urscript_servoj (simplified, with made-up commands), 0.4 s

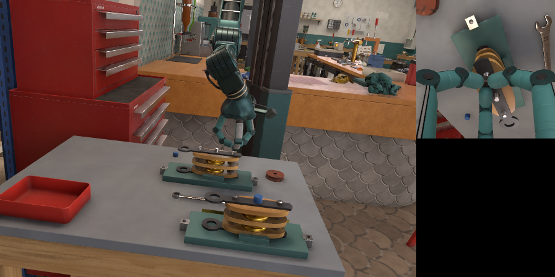R joints -69 46 43 33 -113 58, 202 476 953, 0 0 -100, 95 30 0, 8, tips 0 -12 135, 11 6 136, -11 6 136. Torso joints 801. Base. Camera 544 1287 1277, -29 -90 -33, -96 28 10
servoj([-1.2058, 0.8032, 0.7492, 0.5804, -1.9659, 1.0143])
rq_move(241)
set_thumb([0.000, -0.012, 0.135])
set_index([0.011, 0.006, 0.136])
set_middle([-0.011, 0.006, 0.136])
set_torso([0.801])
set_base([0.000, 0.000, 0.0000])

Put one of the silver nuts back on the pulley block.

servoj([-1.2205, 0.8845, 0.5739, 0.4922, -1.9671, 0.8118])
rq_move(255)
set_thumb([0.000, -0.005, 0.130])
set_index([0.000, 0.000, 0.127])
set_middle([0.001, 0.000, 0.127])
set_base([0.000, 0.000, 0.0002])
